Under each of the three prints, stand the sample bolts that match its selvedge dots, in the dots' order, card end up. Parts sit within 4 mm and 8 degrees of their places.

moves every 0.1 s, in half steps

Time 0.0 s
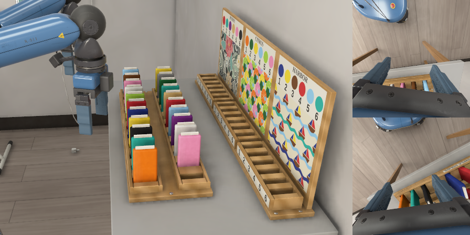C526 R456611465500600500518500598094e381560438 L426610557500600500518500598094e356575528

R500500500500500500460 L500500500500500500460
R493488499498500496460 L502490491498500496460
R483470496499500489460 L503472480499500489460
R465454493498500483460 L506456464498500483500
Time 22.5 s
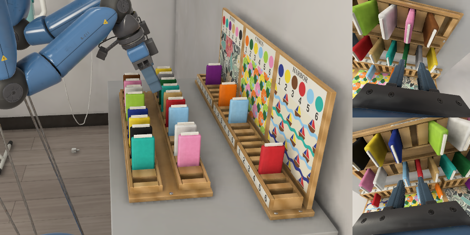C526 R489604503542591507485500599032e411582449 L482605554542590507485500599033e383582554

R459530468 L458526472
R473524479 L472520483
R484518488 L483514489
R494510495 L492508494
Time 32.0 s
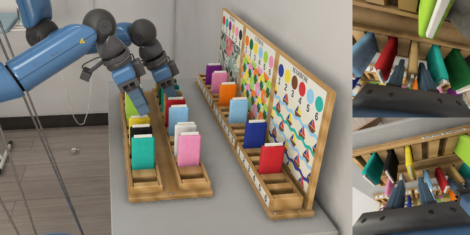C526 R484610483542591506485500599032e396581438 L505625527541591506485500599032e406581549

hold
hold
hold
L501496498
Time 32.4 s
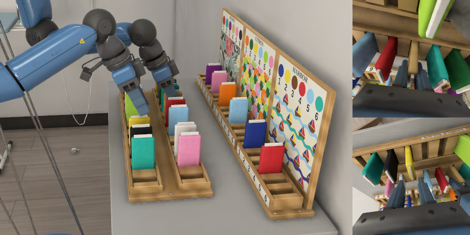C526 R484610483542591506485500599032e396581438 L505625527541591506485500599019e406581549

L503480500
L503458500
L509436502
L516418502
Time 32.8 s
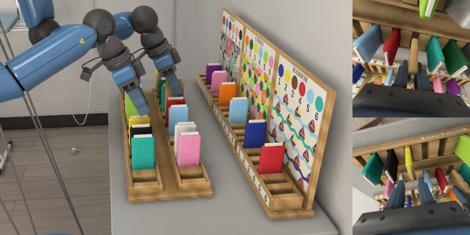C526 R484610483542591506485500599032e396581438 L507614527542591506485500599019e408581548

L526406506
L536404513
L542416534
L546432557
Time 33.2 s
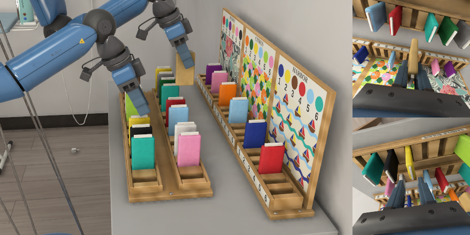C526 R484610483542591507485500599032e396581438 L515594533541591506485500599019e420578546

L543458581
L536484596
L531496602
L530498603
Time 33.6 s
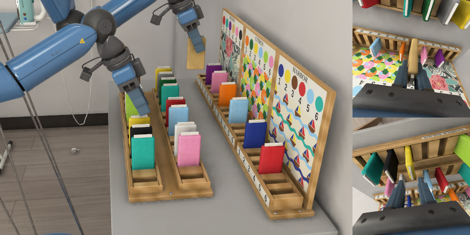C526 R484610483542591506485500599032e396581438 L523590554541591506485500599019e428575552

L531500602
L534506599
L541522589
L550542576
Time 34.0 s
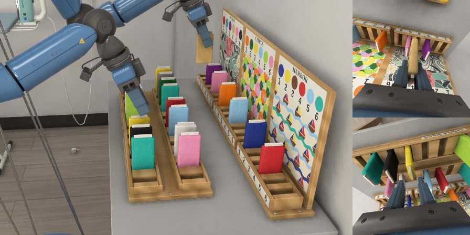C526 R484610483542591506485500599032e396581438 L532594575541591506485500599019e434572559

L551562548
L549574521
L538570507
L526558503
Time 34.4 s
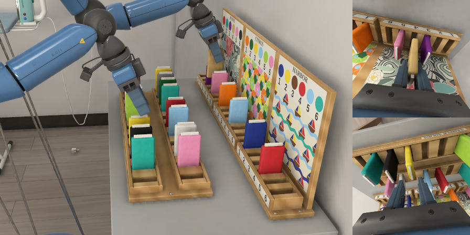C526 R484610483542591506485500599032e396581438 L541609581541591506485500599019e439569562

L514546498
L505530497
L500514497
hold
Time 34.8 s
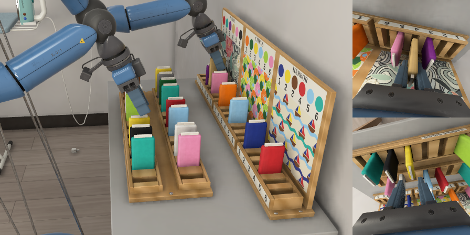C526 R484610483542591506485500599032e396581438 L543615581542591506485500599019e440569562

hold
hold
L500516500
L500532500
L500538500
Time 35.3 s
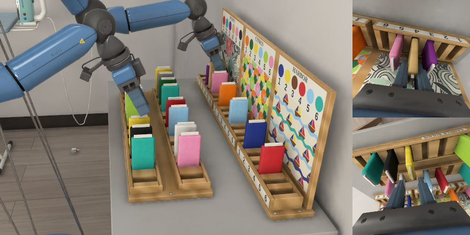C526 R484610483542591506485500599032e396581438 L543619581541591506485500599019e440569562

L500540500
L498528499
L498512499500500500510
L500502500500500500507
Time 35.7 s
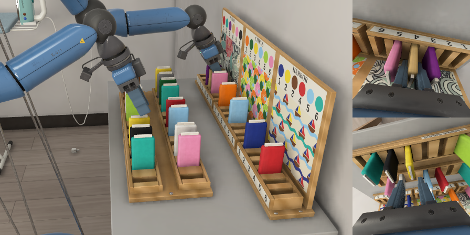C526 R484610483542591506485500599032e396581438 L543625581541591506485500599019e440569562

hold
hold
L497498500
L484486498
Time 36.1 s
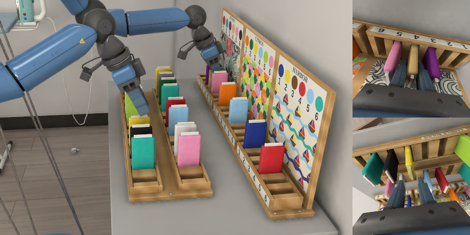C526 R484610483542591506485500599032e396581438 L542625581541591506485500599026e439569562

L470472496
L454458494
R499500502 L441448491
L433446490
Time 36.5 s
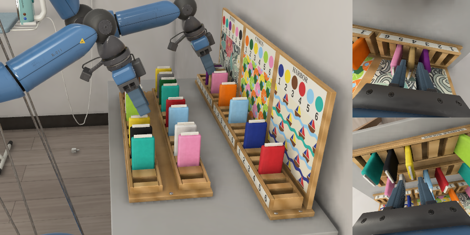C526 R484610483542591506485500599032e396581439 L533616579542591506485500599026e430574561

R499498502 L427450493500500500506
R500498503 L419464499
L413482503
R499500502 L413496503
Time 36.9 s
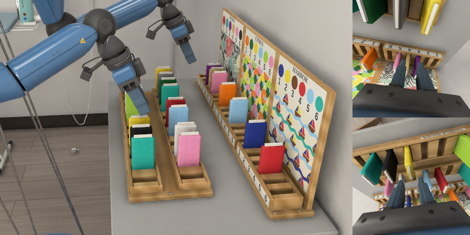C526 R484610484542591506485500599032e396581439 L515608578542590507485500599030e416579559

L421506503
R499500502 L436510500
L451510497
L467506499
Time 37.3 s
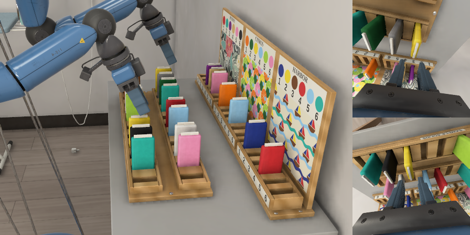C526 R484610484542591506485500599032e396581439 L500609578542591506485500599032e402582556

L479504501
hold
hold
L500500500
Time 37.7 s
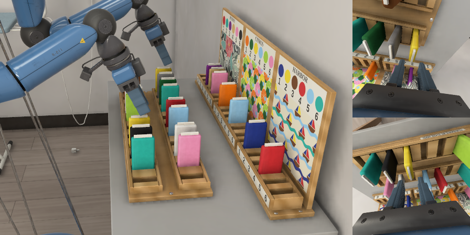C526 R484610484542591506485500599032e396581439 L498610578542591506485500599032e400582556

hold
R500502500 L498504499
R500524500 L498524499
R500546500 L500546500
R500556500 L500556500
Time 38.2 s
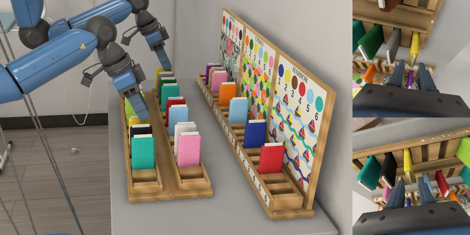C526 R484615484542591506485500599032e395581438 L497615578542591506485500599032e398582555

R498554499500498500500 L500554500
R497540500 L500540500
R499524502 L500524500
R500510500
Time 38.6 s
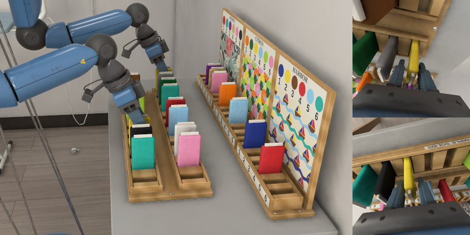C526 R484624484542591507484500599032e393580437 L498625578542591506485500599032e396582555

L497502500
hold
R500498500500500500467 L500500500500500500467
hold
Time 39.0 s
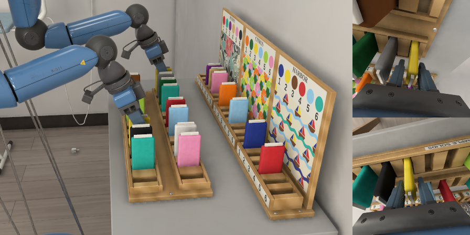C526 R484625484542591507484500599032e393580437 L497625578542591506485500599032e396582555

hold
hold
hold
hold
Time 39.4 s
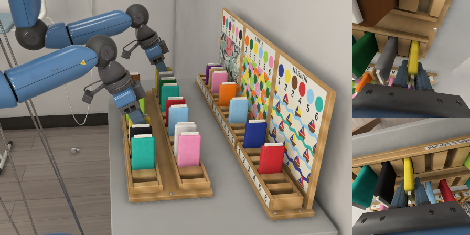C526 R484625484542591507484500599019e393580437 L497625578542591506485500599020e396582555

R500498500 L500496500
R500484500 L500480500
R503464500 L503460500
R514446501 L509438502
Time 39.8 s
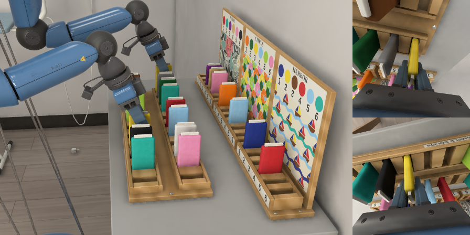C526 R484621484542591507484500599019e394581437 L498620578542591506485500599019e397582555

R527434504 L516422502
R545430508 L529412502
R559432509 L542412498
R568438508 L556428478
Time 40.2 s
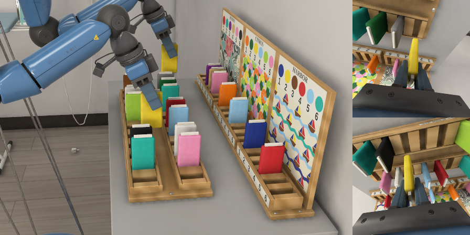C526 R494606486542591507484500599019e405582445 L504602579542591507485500599019e408581558

R575444506 L563446456
R579454494 L562468435
R582464481 L559486419
R582476468 L556494414
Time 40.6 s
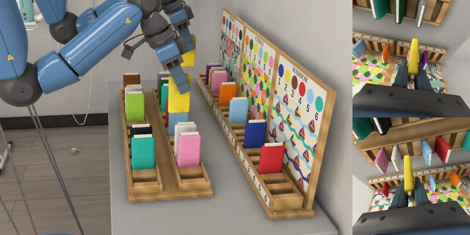C526 R511596485541591507484500599019e423581453 L518594565541591507485500599019e422577556

R579486458 L556498414
R577496454 L557500415
R580500454 L556500417
R582508458 L557498415
